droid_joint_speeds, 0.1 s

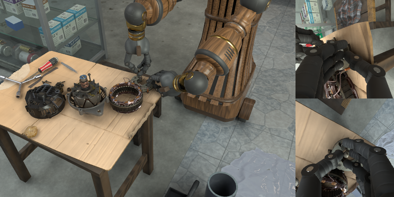R joints 8 -6 94 -6 -102 -128, 493 -196 556, 0 0 -100, -61 79 0, 8, tips 0 -11 144, 23 5 145, 0 15 147, -23 2 145. L joints 36 -14 26 45 -81 -117, 513 -112 526, -30 -79 -54, 20 50 -84, 0, tips 0 7 144, 23 -4 146, 0 -7 147, -23 -8 147. Torso joints 582. Camera 1271 288 1242, -64 -37 -68, -48 88 -2

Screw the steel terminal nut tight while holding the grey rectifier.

[-0.03, -0.01, 0.01, -0.02, 0.02, 1.82, 1.00, 0.000, 0.000, 0.000, 0.000, 0.000, 0.000, 0.000, 0.000, 0.000, 0.000, 0.000, 0.000, 0.00, 0.00, 0.00, 0.00, 0.00, 0.00, 1.00, 0.000, 0.000, 0.000, 0.000, 0.000, 0.000, 0.000, 0.000, 0.000, 0.000, 0.000, 0.000, 0.000]
